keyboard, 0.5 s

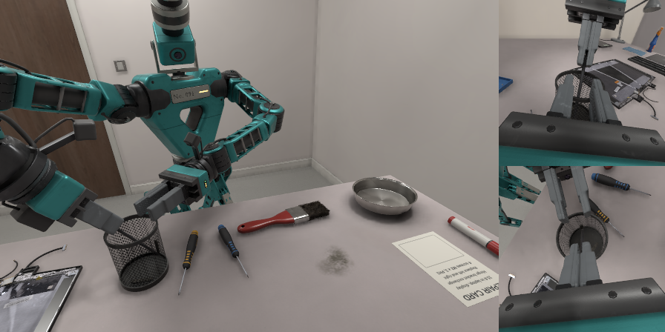R -240 233 332, 29 85 44, 82 2 -58, 5. L -203 249 391, -51 8 -86, -86 0 51, 27. Camera 369, -3 41 91, 100 7 0

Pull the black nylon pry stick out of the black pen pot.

R> a5 r7 s8 i3 l2 x5
